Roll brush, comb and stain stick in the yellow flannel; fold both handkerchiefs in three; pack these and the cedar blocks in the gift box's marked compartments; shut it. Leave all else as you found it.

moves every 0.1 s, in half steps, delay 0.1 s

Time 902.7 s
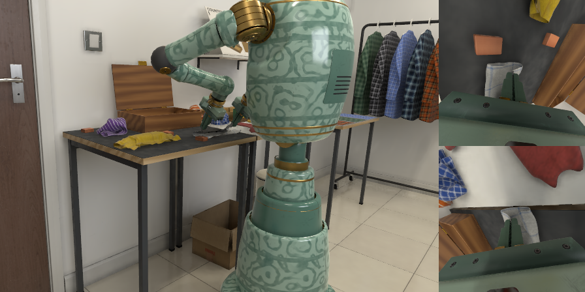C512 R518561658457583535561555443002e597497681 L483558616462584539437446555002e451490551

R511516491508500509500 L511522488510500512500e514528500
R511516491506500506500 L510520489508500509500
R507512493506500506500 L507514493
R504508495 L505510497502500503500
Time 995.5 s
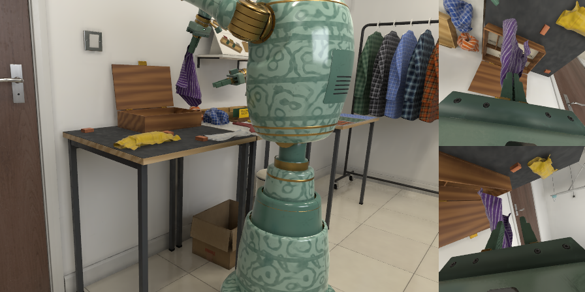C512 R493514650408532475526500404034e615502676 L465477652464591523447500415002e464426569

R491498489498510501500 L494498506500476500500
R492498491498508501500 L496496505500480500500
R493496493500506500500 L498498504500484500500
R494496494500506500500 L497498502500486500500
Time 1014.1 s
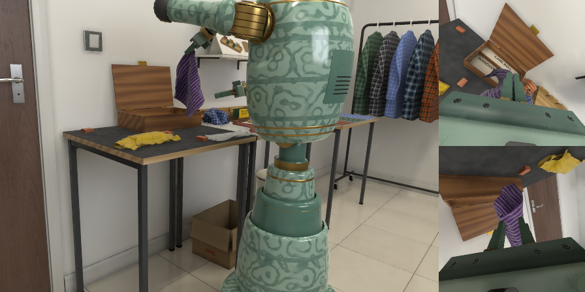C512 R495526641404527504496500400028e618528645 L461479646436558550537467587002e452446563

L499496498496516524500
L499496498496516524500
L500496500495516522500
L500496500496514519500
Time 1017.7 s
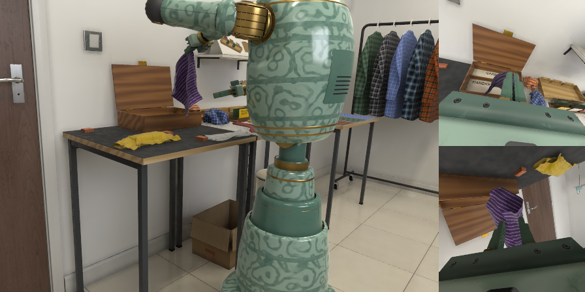C512 R493526641404528495505500400028e616524652 L461478647443541572574488566002e446449553

R493500497500488500500 L503498501500524500500
R492500498500490500500 L503498501502524499500
R493498497500490500500 L503500501502522499500
R493498497500488500500 L503500498500522500500
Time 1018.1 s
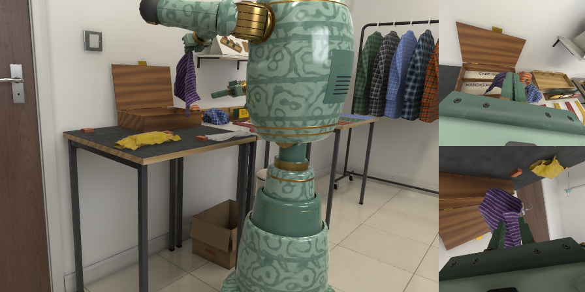C512 R491526640405527487513500401028e615520659 L462477647457541580585487552002e443450545

R493500500500488500500 L504498500500522500500
R494500499500488500500 L504498500500522500500
R493498497500490500500 L503500498500522500500
R493498497500490500500 L503500498500522500500
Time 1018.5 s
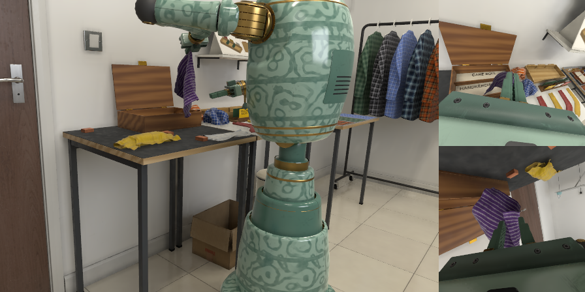C512 R489526640406527479522500402028e612515666 L462477647471541586592488537002e441451539

R493500497500488500500 L503498498500522500500
R494500499500488500500 L502498499500522500500
R493498500500488500500 L504500500500522500500
R493498497502488499500 L503500498500522500500
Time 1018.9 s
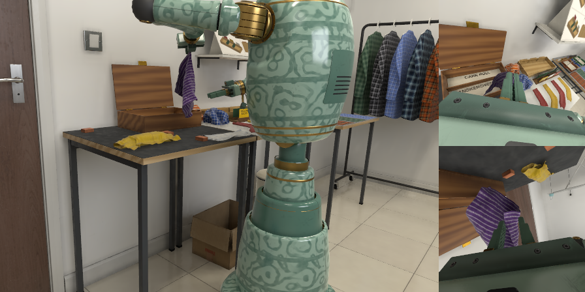C512 R488526640408527471530500405028e609509673 L463478647485541590597488521002e440451533

R493500497500490500500 L503498498500522500500
R493500497500488500500 L503498498500522500500
R494498499500488500500 L505498497500522500500
R492498495500488500500 L503500498499522498500
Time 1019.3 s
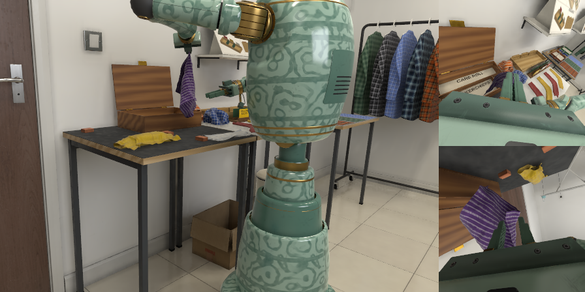C512 R486526639411527463539500408028e604500680 L464477647501541591599488505002e440448529

R493500497499490498500 L505500497500522500500
R494500499499490498500e448414533 L507500496500524500500e510452501
R496500500500490500500 L505500497500522500500e515442505
R496500500502490499500e454434513 L500496500501516502500e497508499
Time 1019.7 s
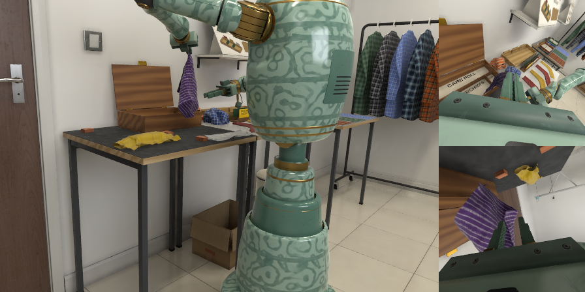C512 R484526639414527456546500411028e594483687 L465478646517541590598487487002e442441527

R497500499502490499500 L506496501501516502500e479598489
R496502498502492499500 L508500497500518500500e480646491
R495502496500492500500 L504500495502518499500e496658505
R497498499500492500500 L505496497502516499500e514656522
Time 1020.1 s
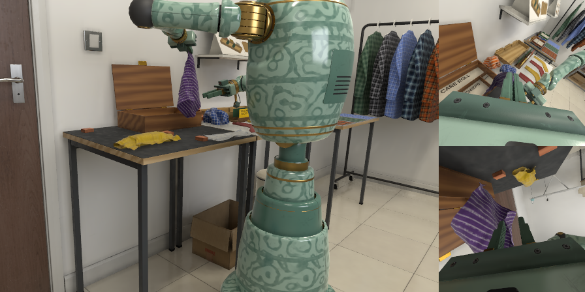C512 R483526639418527450552500414028e586472689 L466478646528542587596488475002e440455527

R497498499500492500500 L503496498500514500500e533652541
R496500500500494500500 L502494499501514502500e553642561
R496500498500494500500 L495500496502512499500e566622567
R499500498500494500500 L495504496501508497500e554580551
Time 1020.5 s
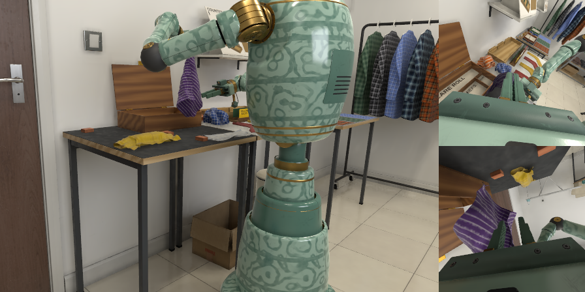C512 R482526639420527446556500417028e581468689 L466477645538541583592488463002e446488536

R499498498500496500500 L499502498499506498500e531538535
Le513512518
hold
hold
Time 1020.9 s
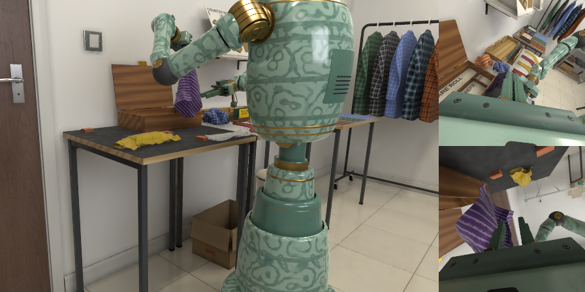C512 R482526639422527444558500419028e579466688 L465478645542541581591487460002e454499544

hold
hold
hold
hold
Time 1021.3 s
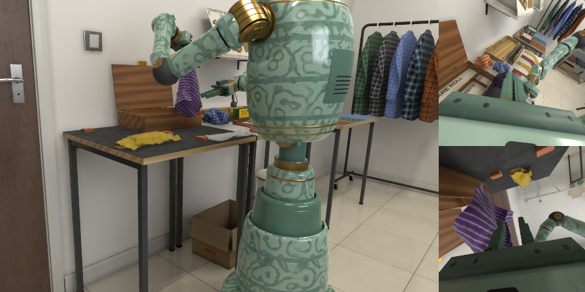C512 R482526639422527444558500419028e579466688 L465478645542541581591487460002e454499544

hold
hold
hold
hold
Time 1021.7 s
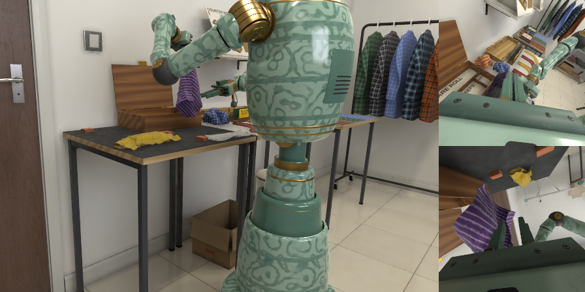C512 R482526639422527444558500419028e579466688 L465478645542541581591487460002e454499544

hold
hold
hold
hold
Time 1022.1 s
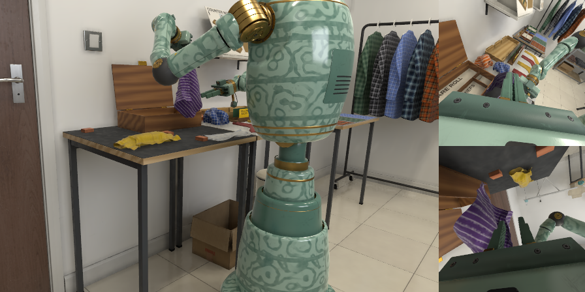C512 R482526639422527444558500419028e579466688 L465478645541541581591487460002e454499544

hold
hold
hold
hold
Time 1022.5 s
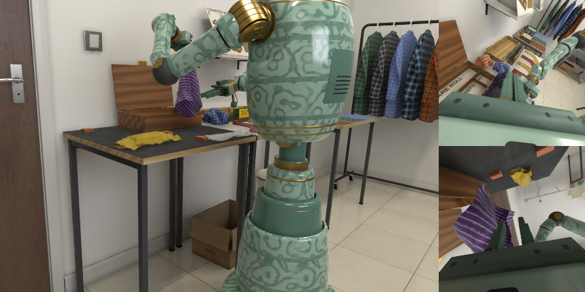C512 R482526639422527444558500419028e579466688 L465478645541541581591487460002e454499544

hold
hold
hold
hold
hold
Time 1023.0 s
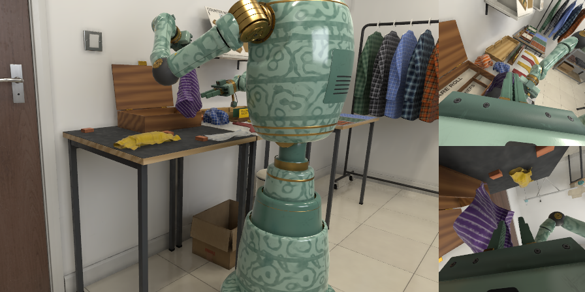C512 R482526639422527444558500419028e579466688 L465478645541541581591487460002e454499544

hold
hold
hold
hold
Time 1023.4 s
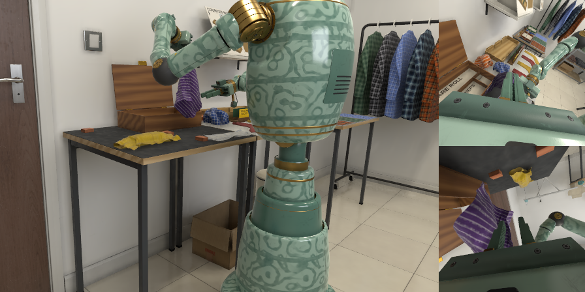C512 R482526639422527444558500419028e579466688 L465478645541541581591487460002e454499544

hold
hold
hold
hold
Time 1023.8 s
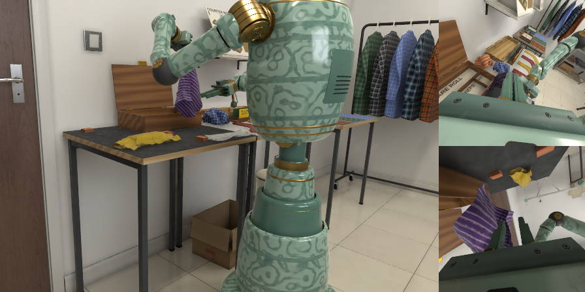C512 R482526639422527444558500419028e579466688 L465478645541541581591487460002e454499544

hold
hold
hold
hold
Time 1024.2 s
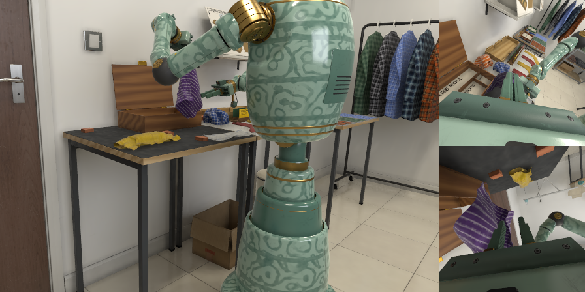C512 R482526639422527444558500419028e579466688 L465478645541541581591487460002e454499544

R493500497
R487502494
R480502491
R475500490
R474502488500502500500
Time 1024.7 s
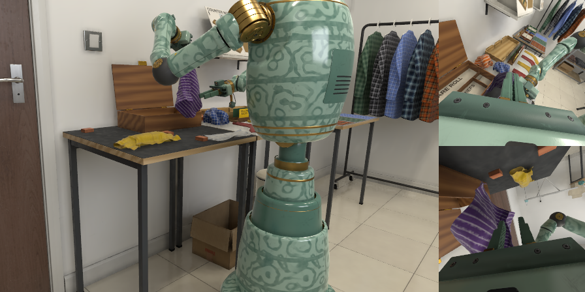C512 R479526638422527444558500419028e576467688 L465478645541541581591487460002e454499544

R473504487
R473504487
R473504487
R476504484
